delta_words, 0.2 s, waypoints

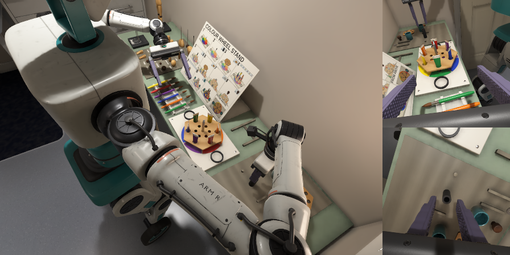R 252 681 284, 0 100 1, 73 0 68, 42. L -60 621 699, 34 47 -81, -92 0 -39, 128. Base. Camera 787, 2 82 58, 100 -2 0

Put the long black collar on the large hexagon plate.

R right 1 down 10 tipaway 0 L right 0 B500500500
